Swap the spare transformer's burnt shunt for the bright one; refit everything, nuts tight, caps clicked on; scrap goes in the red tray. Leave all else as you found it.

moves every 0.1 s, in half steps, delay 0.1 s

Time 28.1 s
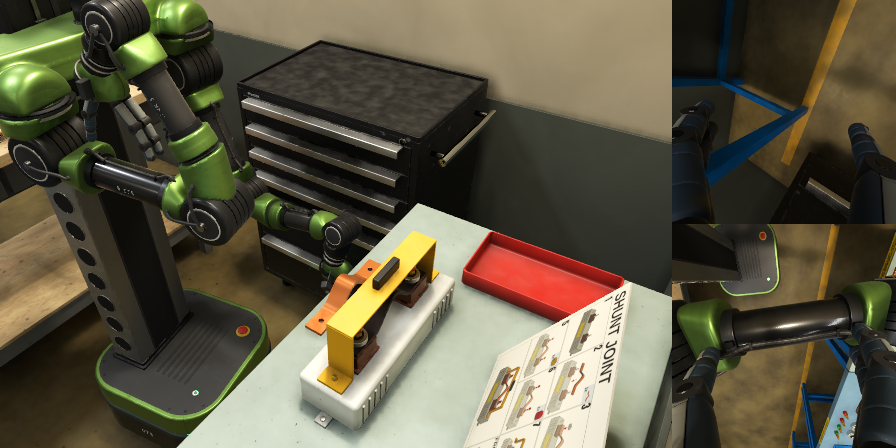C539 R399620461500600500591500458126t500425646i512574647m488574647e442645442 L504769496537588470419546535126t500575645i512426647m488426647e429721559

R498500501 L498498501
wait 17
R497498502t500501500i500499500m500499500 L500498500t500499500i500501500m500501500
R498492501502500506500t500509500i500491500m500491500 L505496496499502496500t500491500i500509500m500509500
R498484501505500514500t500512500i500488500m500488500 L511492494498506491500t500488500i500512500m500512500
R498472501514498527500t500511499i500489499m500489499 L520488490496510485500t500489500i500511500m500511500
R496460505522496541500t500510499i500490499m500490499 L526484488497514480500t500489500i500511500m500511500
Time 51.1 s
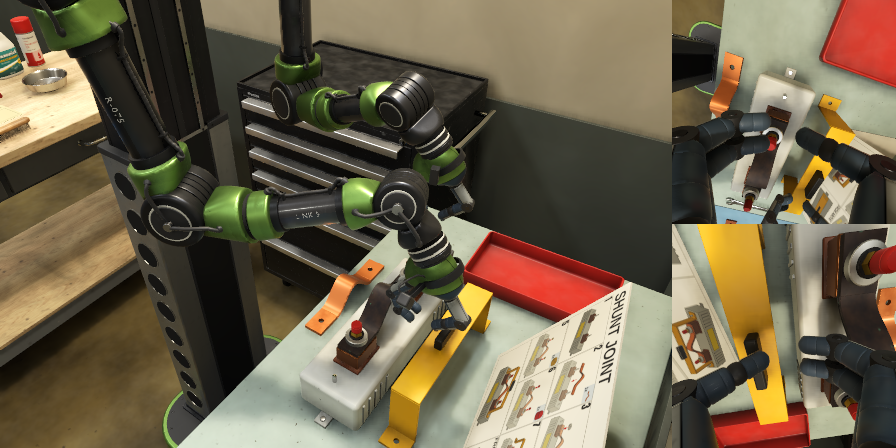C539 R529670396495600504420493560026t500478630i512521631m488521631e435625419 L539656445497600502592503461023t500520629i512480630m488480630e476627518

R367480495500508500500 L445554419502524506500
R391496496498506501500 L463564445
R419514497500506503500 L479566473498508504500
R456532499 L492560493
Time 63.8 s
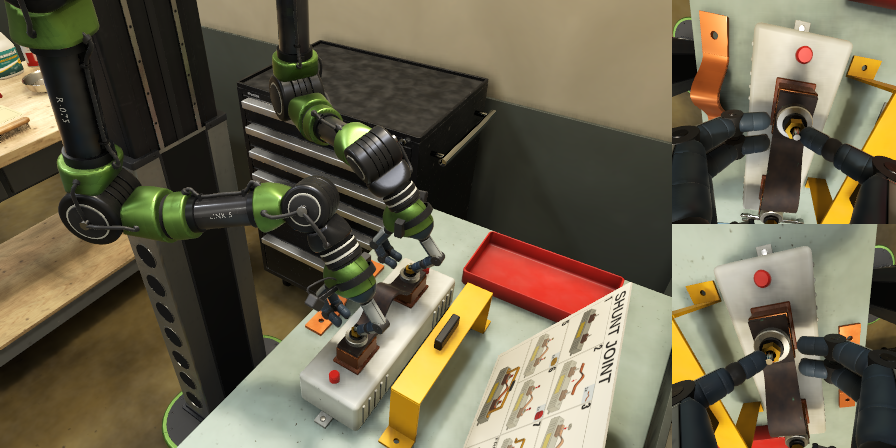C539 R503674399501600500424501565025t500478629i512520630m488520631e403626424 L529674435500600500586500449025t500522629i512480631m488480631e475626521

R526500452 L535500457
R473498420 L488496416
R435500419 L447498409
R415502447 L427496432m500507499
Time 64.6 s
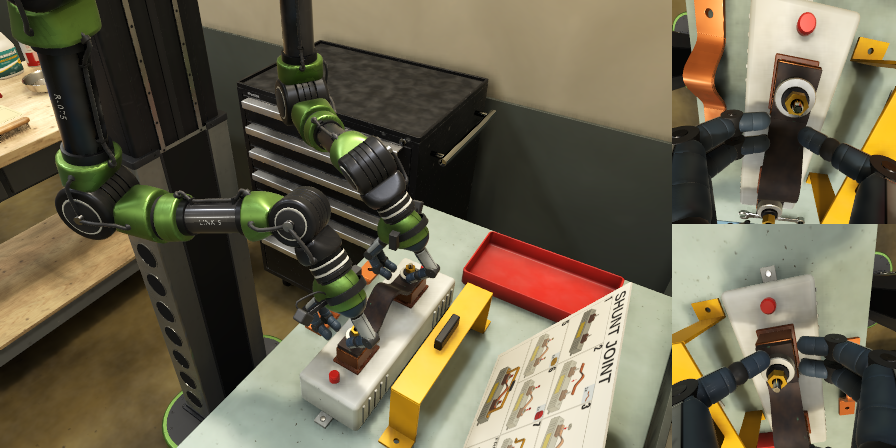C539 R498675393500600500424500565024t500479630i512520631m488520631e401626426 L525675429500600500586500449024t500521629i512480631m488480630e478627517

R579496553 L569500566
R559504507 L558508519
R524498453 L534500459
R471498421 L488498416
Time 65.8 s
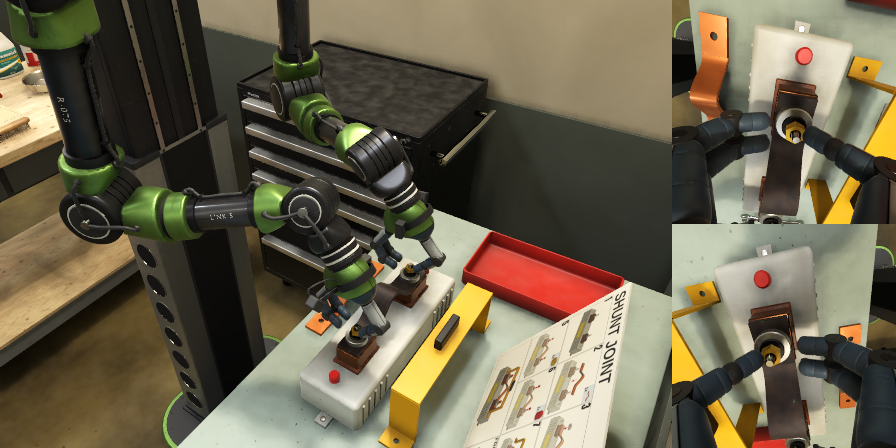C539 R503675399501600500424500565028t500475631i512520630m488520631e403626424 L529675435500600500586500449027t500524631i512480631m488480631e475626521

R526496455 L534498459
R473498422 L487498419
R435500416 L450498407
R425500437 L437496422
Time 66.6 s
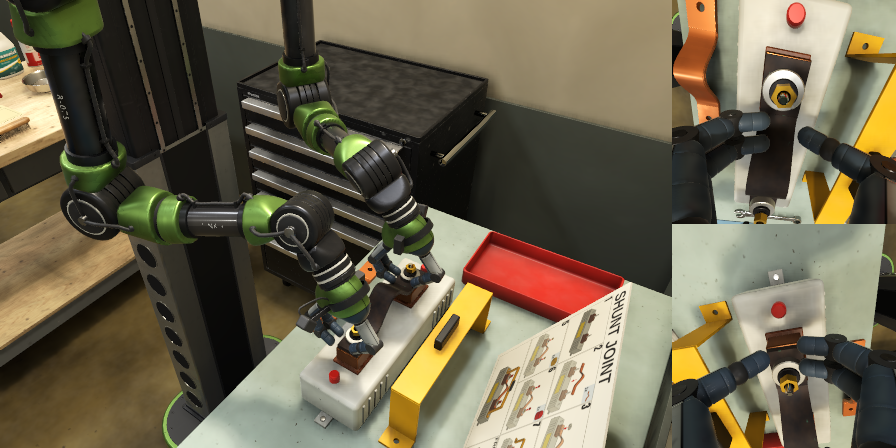C539 R499675390501600501424500565024t500479630i512520630m488520631e403626426 L527675425500600500586500449024t500521630i512480631m488480630e479627514

L518498539
hold
hold
R496500498
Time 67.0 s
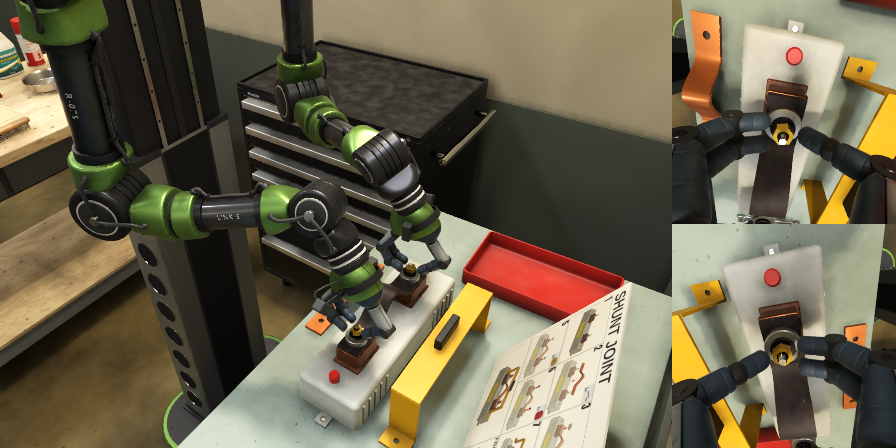C539 R504675396500600500424500565024t500479630i512520631m488520631e406626424 L530675432500600499586500449024t500521630i512480631m488480630e477627518

hold
hold
hold
R498498504 L499500506
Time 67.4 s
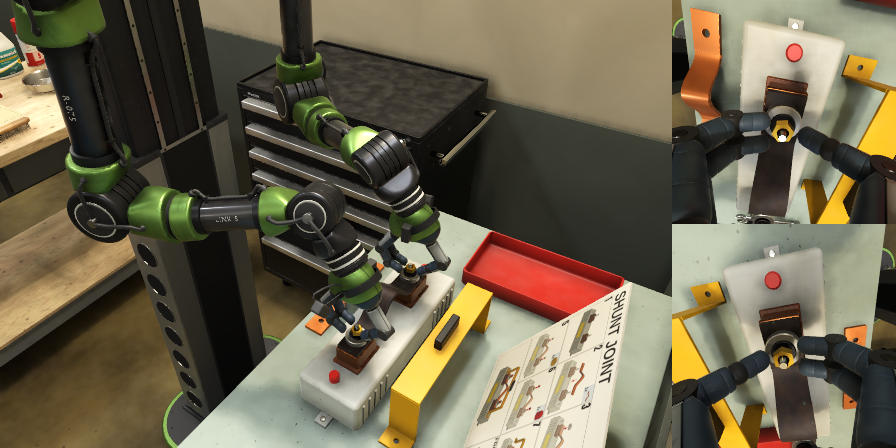C539 R503675395500600500424500565024t500479630i512520631m488520631e405626424 L530675431500600500586500449024t500521630i512480631m488480630e477627518

hold
hold
hold
R522500528 L517498532
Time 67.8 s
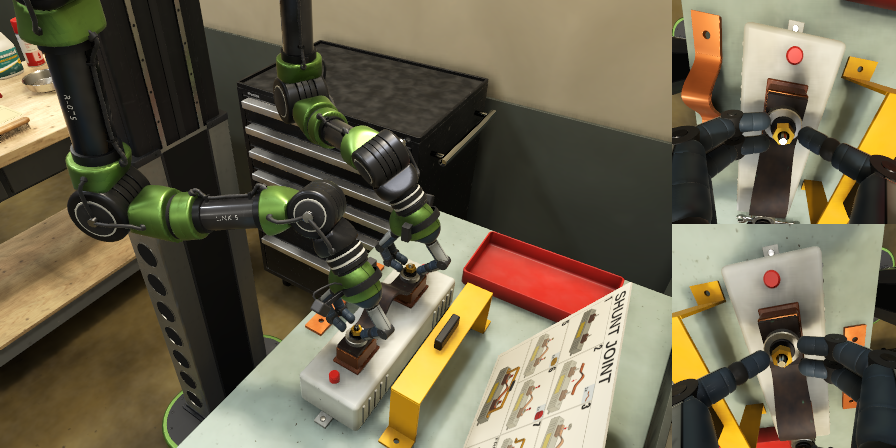C539 R503675396500600500424500565024t500479630i512520631m488520631e405626424 L530675432500600500586500449024t500521630i512480631m488480630e477627518

R542500548 L535498554
R542498521 L536498527
R515498471 L520500474
R472500431 L484500427
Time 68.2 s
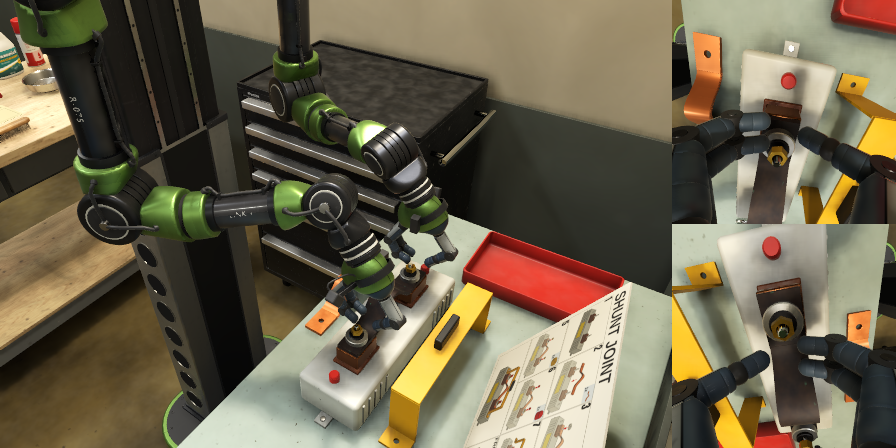C539 R509675400500600500424500565024t500479630i512520631m488520631e410627423 L535675437500600499586500449024t500521630i512480631m488480630e475626520

R435500424 L448498414
R422502452 L432496436m500506499
R435500495 L435498482m500505499
R477500548 L468500543i500504499
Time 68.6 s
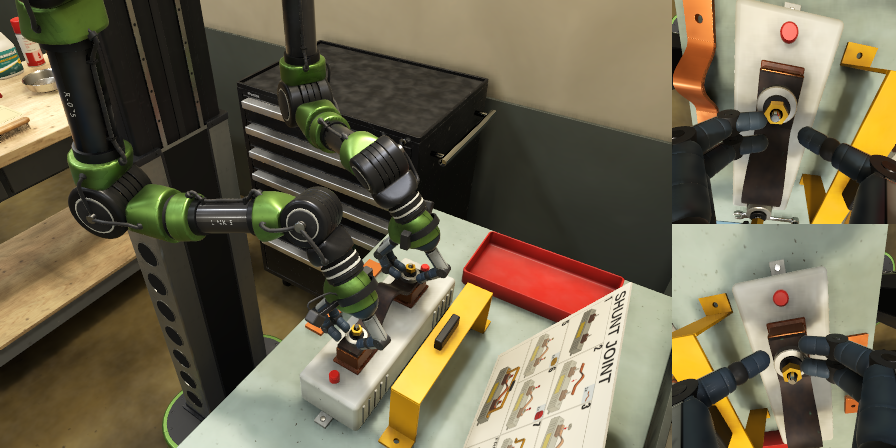C539 R500675390500600500424500565025t500479630i512521631m488521631e405626425 L528675426500600500586500449025t500521630i512478631m488479631e479627514

R521498582 L506500586500500500500i500501499
R560498580 L547498590m500499500
R578498551 L568500564m500499500
R558500506t500508497 L557502514
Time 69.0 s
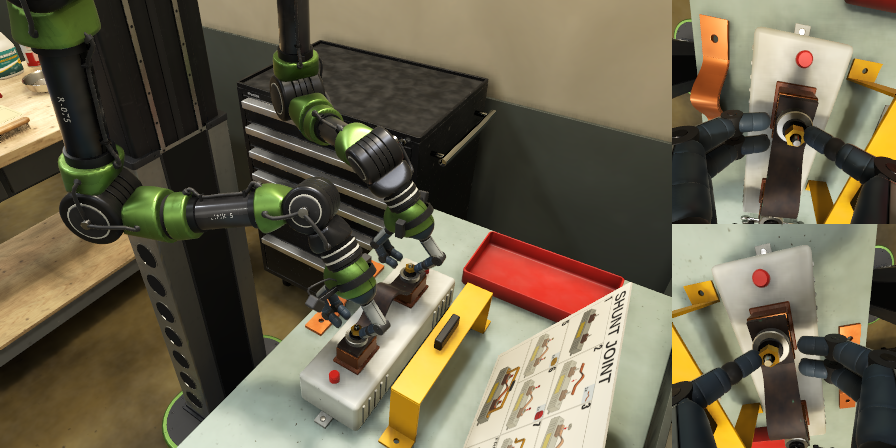C539 R503675399500600500424500565028t500474631i512520631m488520631e403626424 L529675436500600500586500449027t500524631i512480630m488480631e475626521

R523496454 L531498458
R473498422t500501500 L487498419
R436500418 L450498407
R422500452 L438496424m500506499
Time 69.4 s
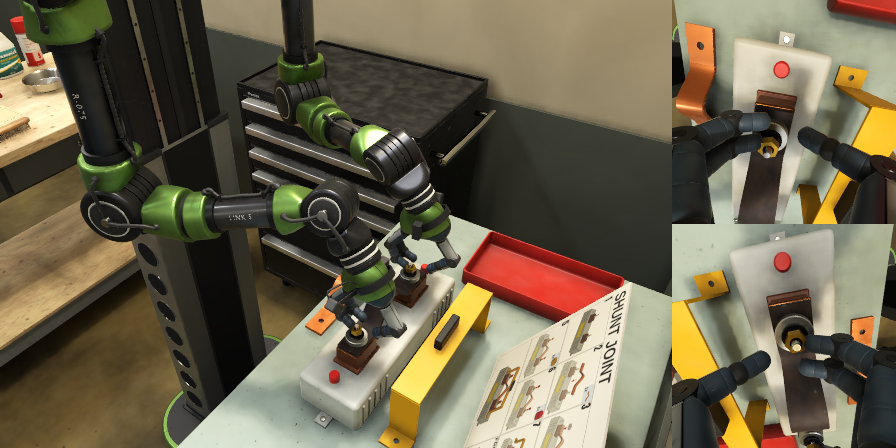C539 R507675394500600500424500565026t500479630i512525632m488520631e410627423 L534675432499600500586500449027t500521630i512480630m488473632e477627517

R435500498 L446498461m500506499
R478500550 L485500517i500504500m500502500
R523500581 L517500558i500502500
R561498579 L527498560i500501500
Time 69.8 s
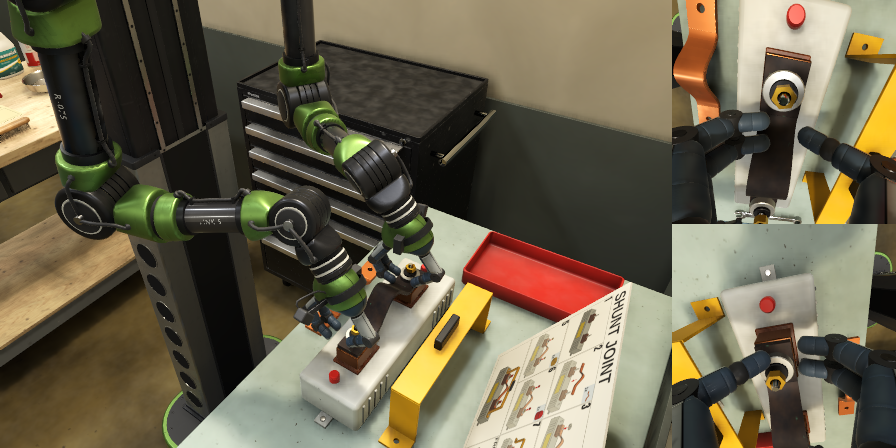C539 R498675394500600500424500565024t500479630i512520631m488520631e401626426 L527675426500600500586500449024t500521630i512480631m488480631e479627514

R578498551 L519498538
R556500504t500507497
R523498452
R471498421
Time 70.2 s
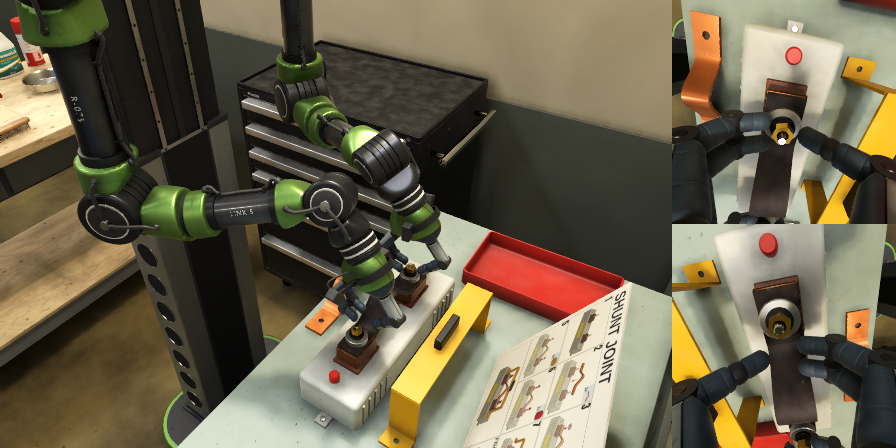C539 R509675400500600500424500565024t500479630i512520631m488520631e409627423 L530675432500600500586500449024t500521630i512480631m488480631e477627518

R434500422
R423498453
R436500499 L496500498
R479500552
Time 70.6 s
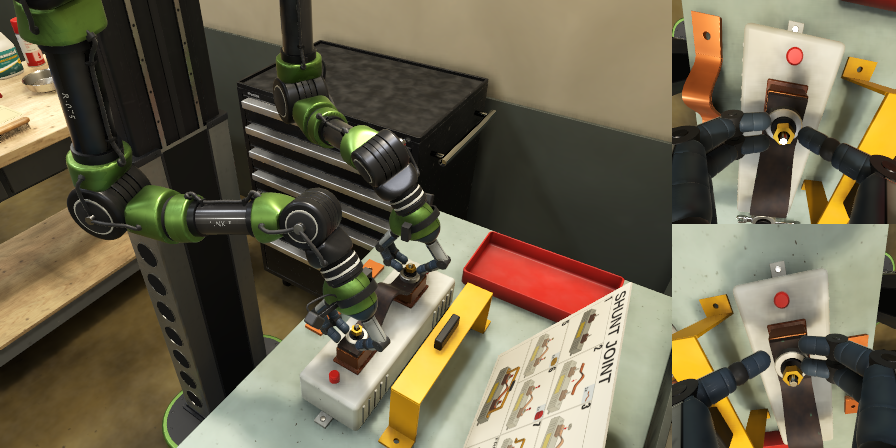C539 R500675390500600500424500565024t500479629i512521631m488521631e405626425 L530675432500600500586500449024t500521630i512480631m488480631e477627518

R521500582
R559498576
R578498551t500501500
R556500504t500508498
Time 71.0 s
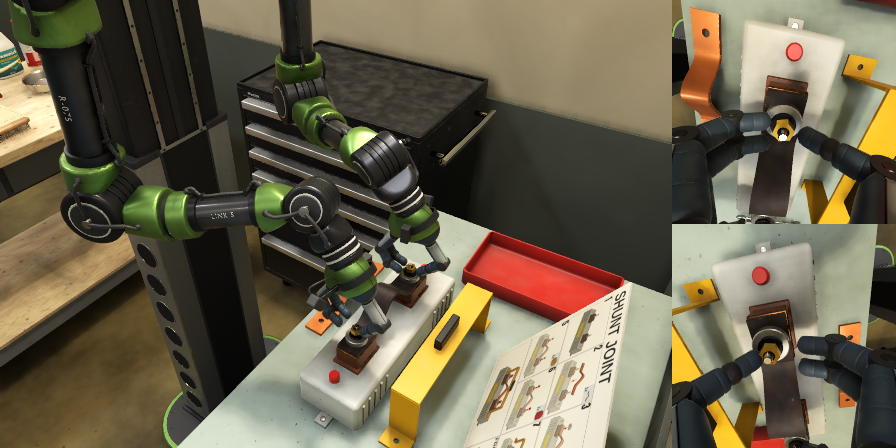C539 R503675400500600500424500565028t500475631i512520631m488520631e403626424 L530675431500600500586500449024t500521630i512480631m488480631e477627518

R523496454t500502499
R474498424
R436500421
R429500441
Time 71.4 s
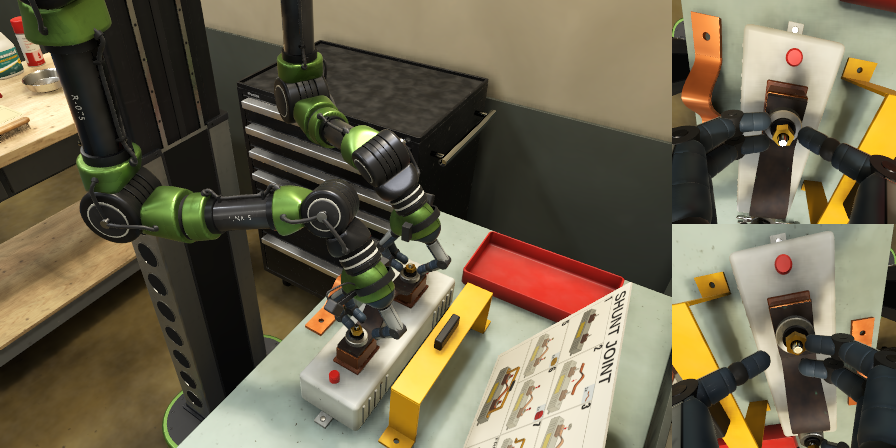C539 R507675394500600500424500565026t500479629i512525632m488520631e410627423 L530675432500600500586500449024t500521630i512480631m488480631e477627518

R444500473
R489500519
R526500553
R535498551
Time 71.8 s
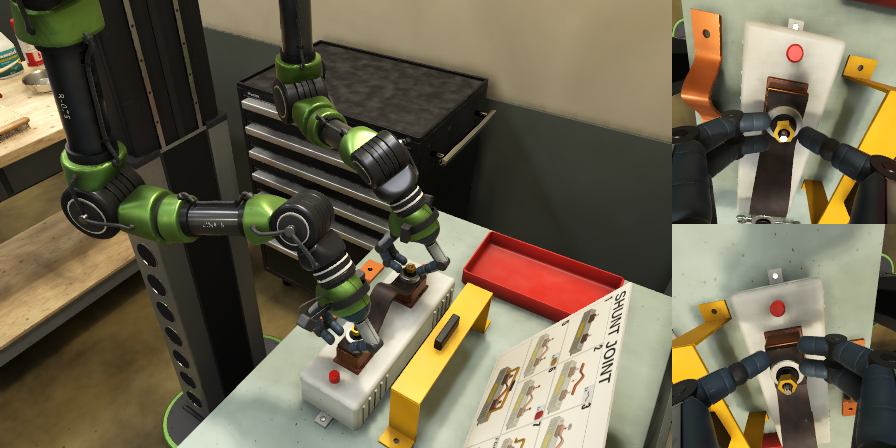C539 R499675390501600500424500565024t500479629i512520631m488520631e403626426 L530675431500600500586500449024t500521630i512480631m488480631e477627518

R523498533
hold
hold
hold
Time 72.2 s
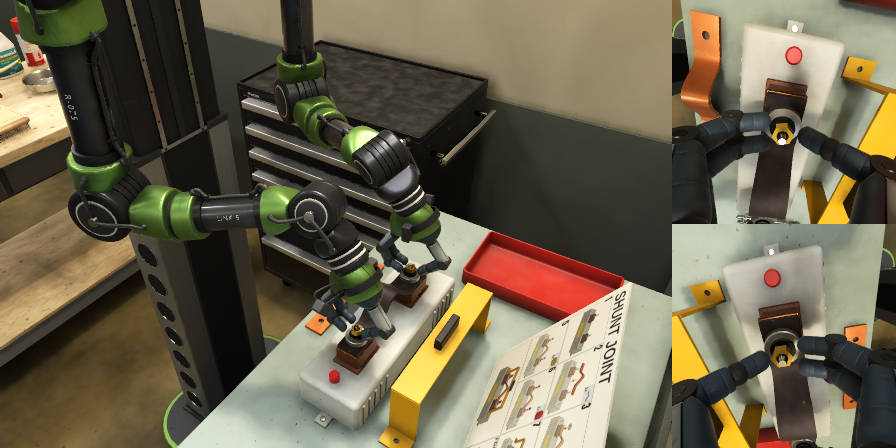C539 R504675396500600500424500565024t500479629i512520631m488520631e405626424 L530675432500600500586500449024t500521630i512480631m488480631e477627518

hold
hold
hold
R500500500
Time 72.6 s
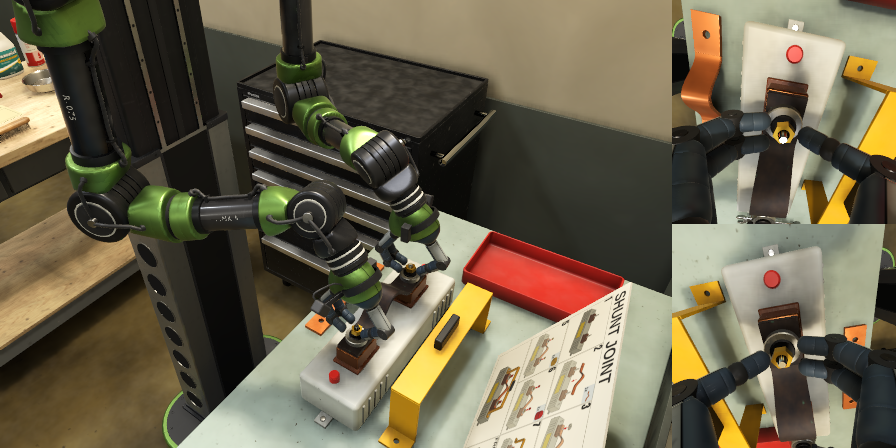C539 R503675395500600500424500565024t500479629i512520631m488520631e405626424 L530675432500600500586500449024t500521630i512480631m488480631e477627518

hold
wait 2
Rt500491500i500508500m500509500 Lt500508500i500492500m500492500
R498498501t500488500i500511500m500512500 Lt500512500i500488500m500488500
Ri500510500m500510500 Lt500510500i500490500
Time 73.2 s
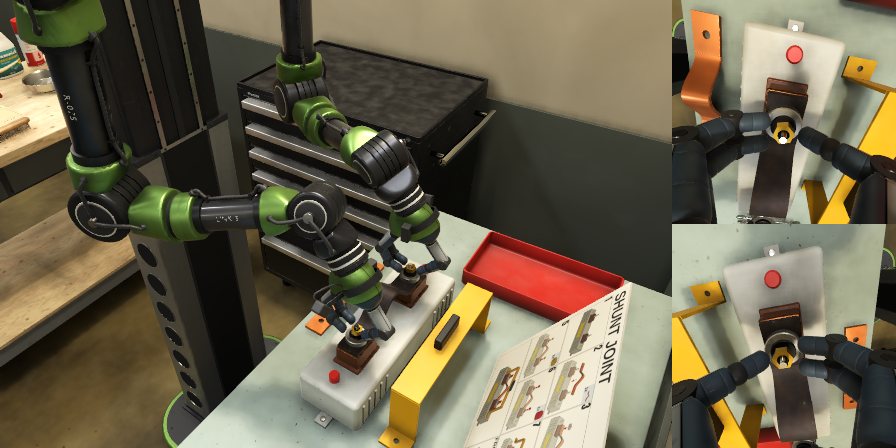C539 R503675395500600500424500565027t500477629i512522631m488522631e406626424 L530675432500600500586500449027t500523630i512479631m488479631e477627518

hold
hold
hold
R498504501500498500500 L498502501500502500500
R498510501501494502500 L498510501501508502500
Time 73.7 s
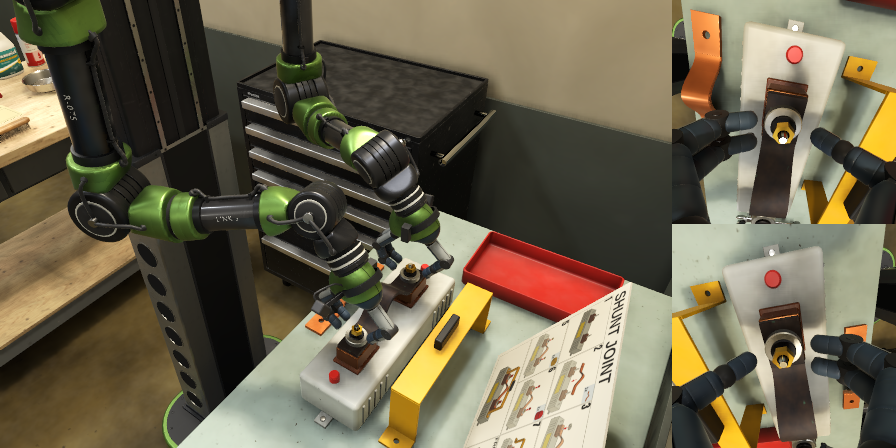C539 R504675395500600500424500565047t500467629i512531631m488531631e406626424 L530675432500600500586500449047t500533630i512469631m488468631e477627518

R498516501502488503500 L498518501502512503500
R500520500504486505500 L500520500504514505500
R500516500502488503500 L500516500501512504500
R500510500 L500510500
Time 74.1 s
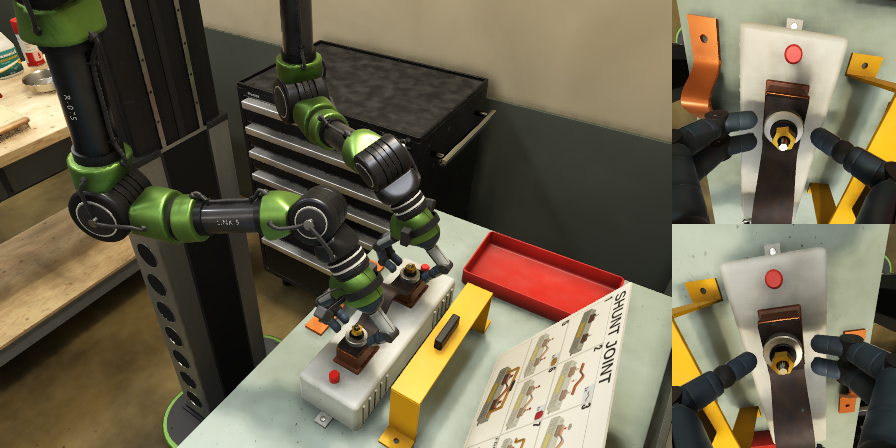C539 R503678395498600501420498561047t500467629i512531631m488532631e406626424 L530678432498600501583502444047t500533630i512469631m488468631e477627518

hold
hold
R497500502 L497500502
Rt500504500i500496500m500496500 Lt500496500i500504500m500504500
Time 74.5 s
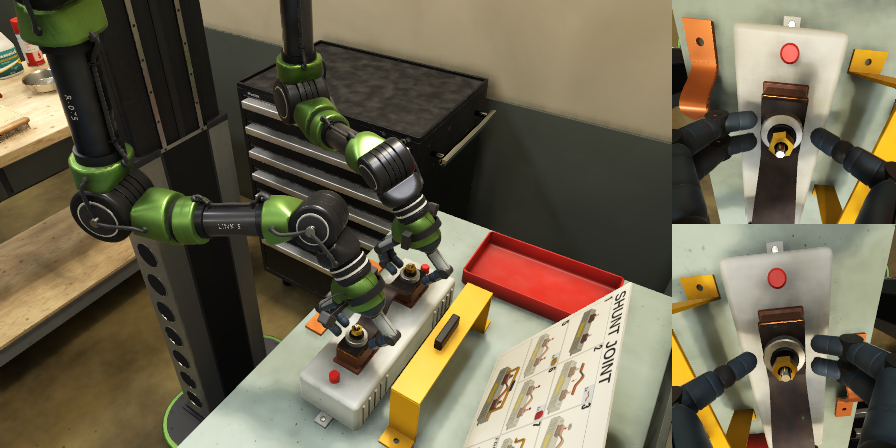C539 R504679395498600502419497558047t500467629i512531631m488532631e406626424 L530679432497600501581503442047t500533630i512469631m488468631e477627518

Rt500505500i500495500m500495500 Lt500495500i500505500
Rt500505500i500495500m500495500 Lt500495500i500505500m500505500
Rt500505500i500495500m500495500 Lt500495500i500505500m500505500
Rt500505500i500495500m500495500 Lt500495500i500505500m500505500
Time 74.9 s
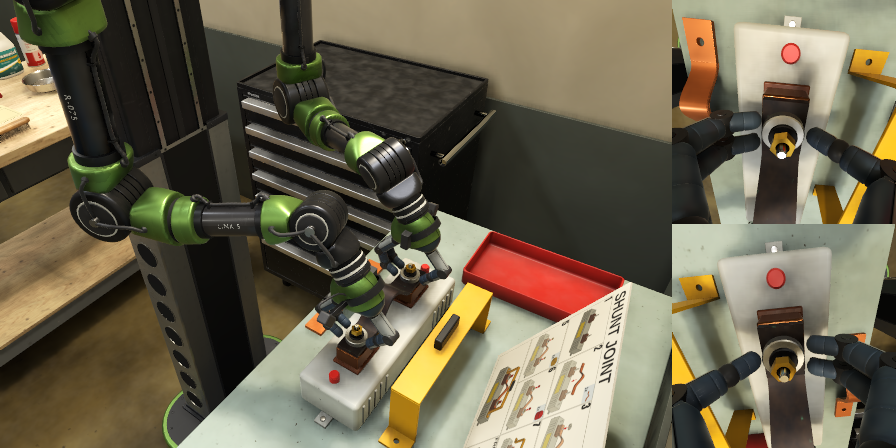C539 R503679395498600502419497558039t500471629i512527631m488527631e406626424 L530679432497600501581503442038t500528630i512473631m488472631e477627518

Rt500505500i500495500m500495500 Lt500495500i500505500m500505500
Rt500499500i500495500m500495500 Lt500499500i500501500m500501500
Ri500495500m500499500 Lt500497498i500502499m500503498
Rt500504498i500498499m500498499 Lt500493496i500504498m500506497
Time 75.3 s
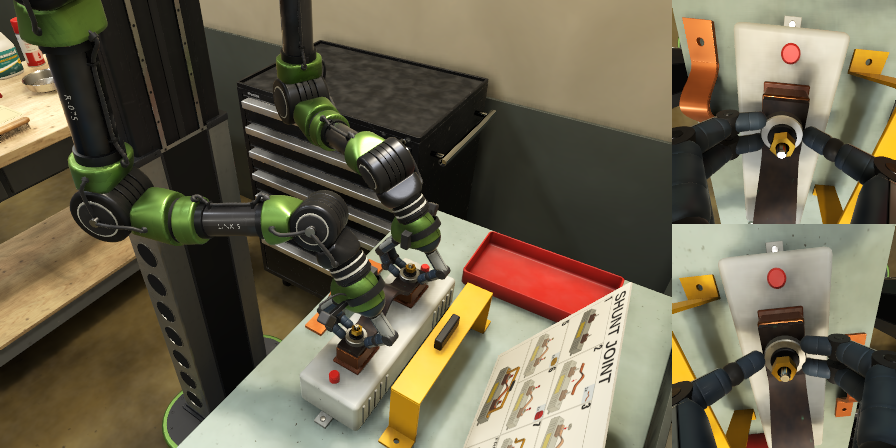C539 R504679395498600502419497558031t500474630i512522631m488523631e406626424 L530679432497600501581503442032t500525630i512477631m488475631e477627518

Rt500509496i500498498m500497498 Lt500491495i500506497m500507497
Ri500498498 Lm500505498
Rt500507497i500497498 Li500506497m500506498
Rt500506498i500496498m500496498 Lt500492497
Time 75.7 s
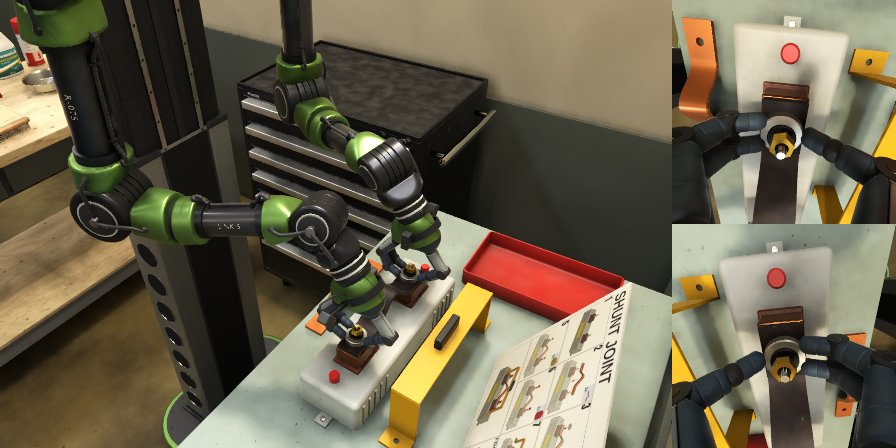C539 R504679395498600502419497558029t500475629i512522631m488522630e406626424 L530679432497600501581503442029t500523628i512477630m488477630e477627518

L498496501i500506498
R498496501
R498494501 L498494501
L498494501
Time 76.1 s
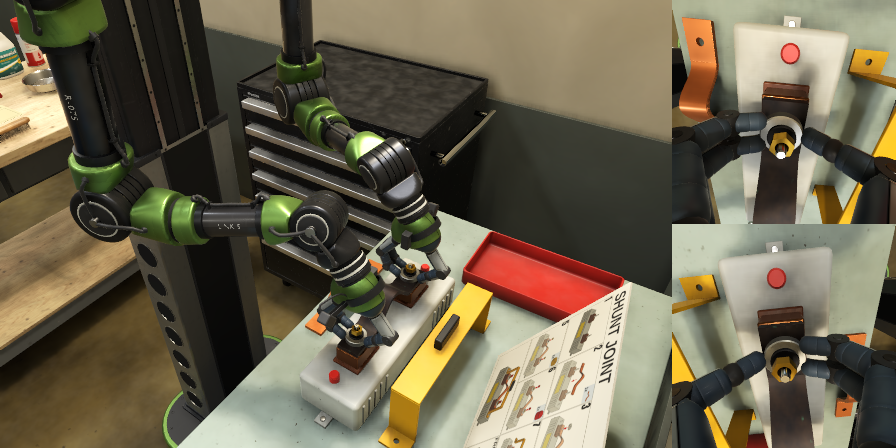C539 R504679395498600502419497558029t500475629i512521630m488522630e406626424 L530679432497600501581503442029t500523629i512477630m488477630e477627518

R498492501 L498492501
R498490501 L498490501
R498486501 L498488501
R498486501 L498486501
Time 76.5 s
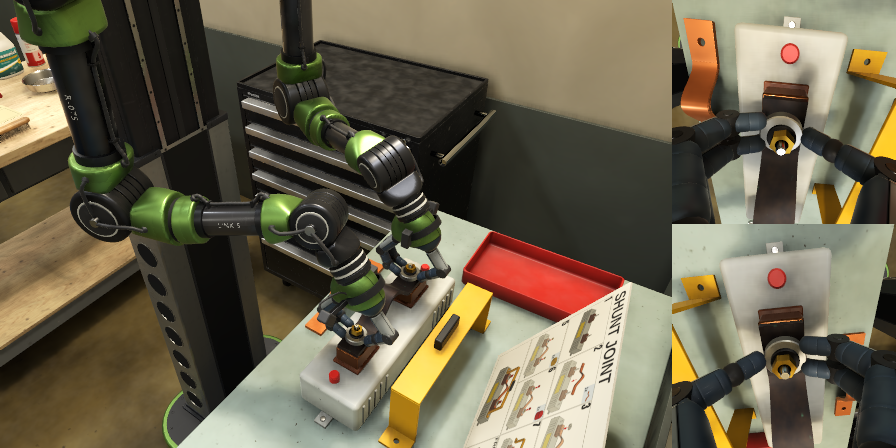C539 R504678395498600502419497558029t500476629i512522630m488522630e406626424 L530678432497600501581503442029t500523629i512477630m488477630e477627518

R498488501
L498492501
hold
hold
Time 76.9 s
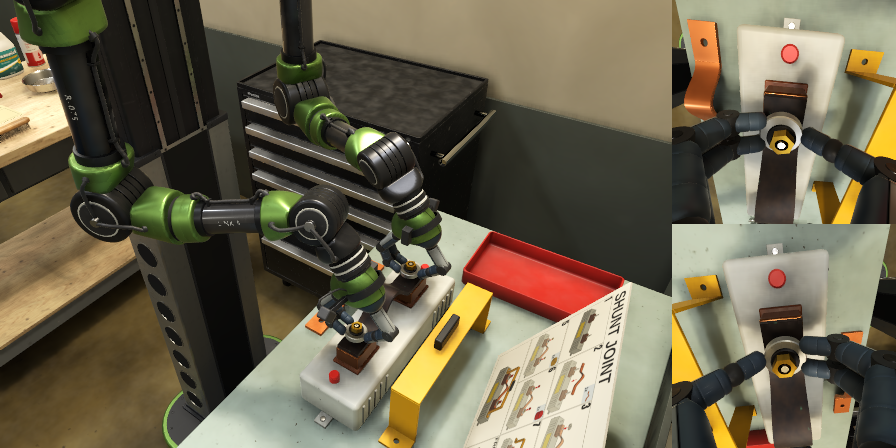C539 R504677395498600502419497558029t500476629i512522630m488522630e407626424 L530677432497600501581503442029t500523629i512477630m488477630e477627518

hold
R497484502 L498482501
R497468502 L498466501
R497454502 L498454501
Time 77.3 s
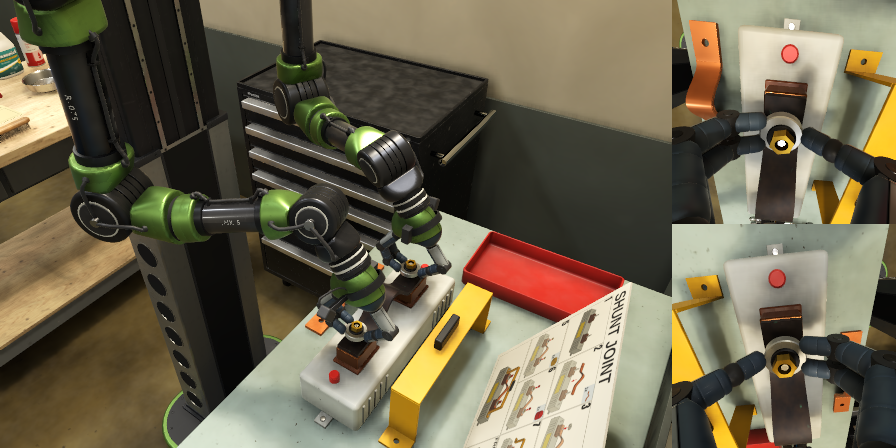C539 R504675395498600502419497558029t500476629i512522630m488522630e407626424 L530675432497600501581503442029t500523629i512477630m488477630e477627517

R500452500 L498452501
R506458495 L506458495
R517468486 L517468489
R535486473501500502500t500507497i500495498m500495498 L536488477
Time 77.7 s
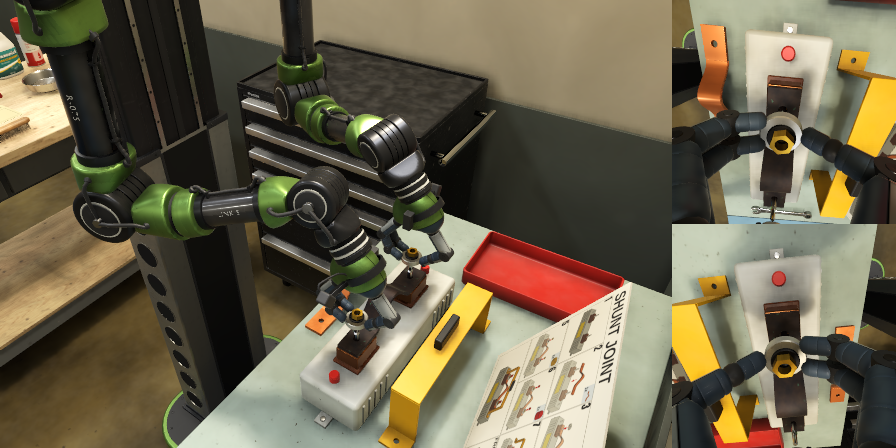C539 R504668395498600502419497558029t500476629i512522630m488522630e408627424 L531668431497600501581503442029t500523629i512477630m488477630e478627516

R551502461t500508497i500494498m500494498 L553504467
R560516453 L564516458
R563520451 L567520456
R563520451m500493497 L567520456502500499500
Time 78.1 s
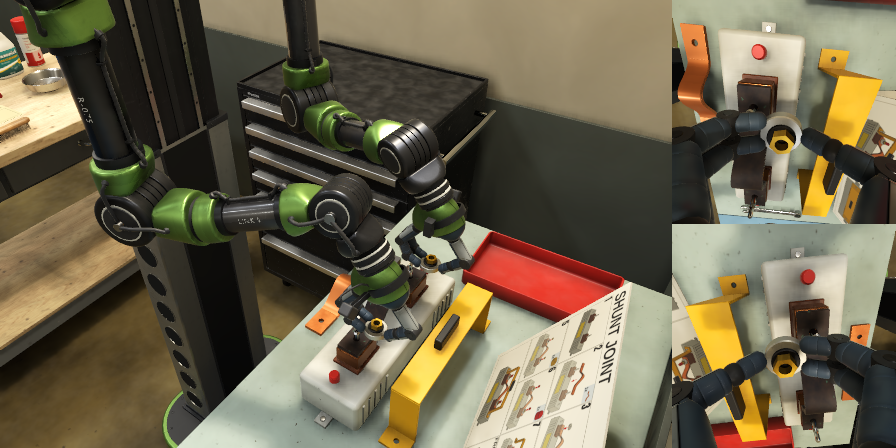C539 R513669388497600502419496558029t500476629i512522630m488523630e417627422 L540669425497600501581503442029t500523629i512477630m488477630e482627509

R562518452 L565518457
R560518451 L565518457
R558520455 L564518458
R544526466 L549524469t500493498i500507497
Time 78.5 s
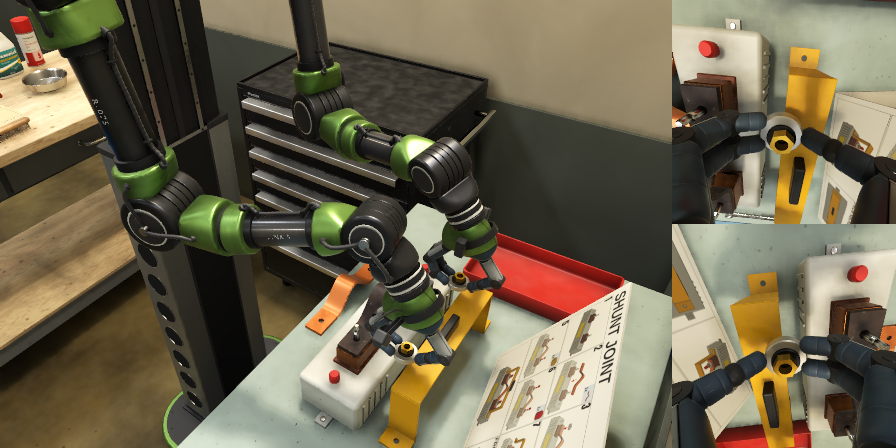C539 R524672379497600503419496558029t500476629i512522631m488522630e429626418 L551672418497600502581504442029t500523629i512477630m488477630e489626499

R527530479 L531530481
R511532491 L511532494
R502526499 L500528500
R498516501
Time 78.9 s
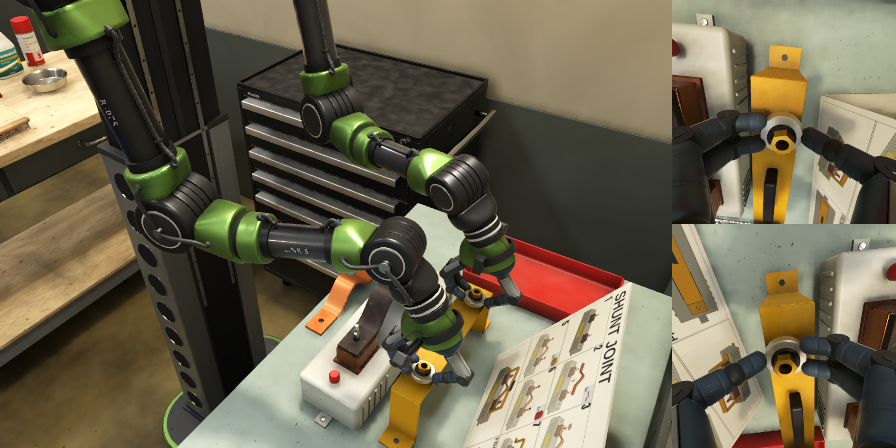C539 R529678375497600503419496558029t500476629i512522631m488522630e435625415 L557678414497600502581504442029t500523629i512477630m488477630e493624493

hold
hold
L500500500
hold
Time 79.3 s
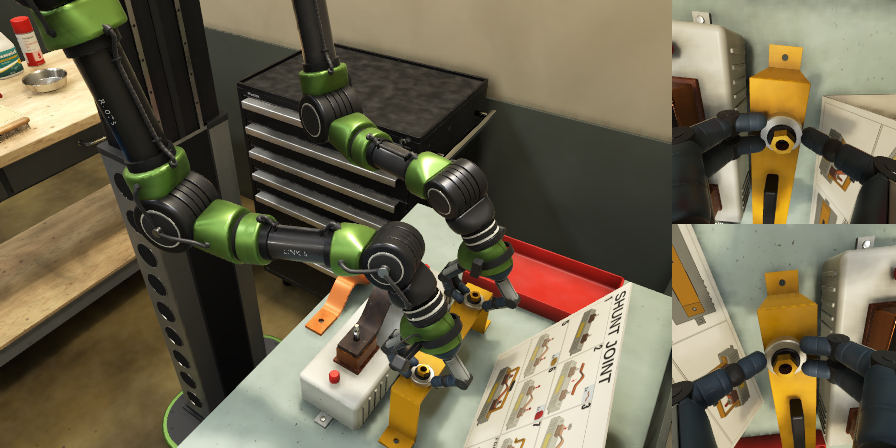C539 R529679375497600502419496558029t500476629i512522631m488522630e435625415 L557679414497600502581503442029t500523629i512477630m488477630e493624494

hold
R497498502t500504499i500497499m500496499 Lt500496498i500504499m500503499
Rt500501500i500499500m500499500 Lt500501500i500501500m500501500
Rt500499500i500502500m500502500 Lt500502500i500499500m500499500
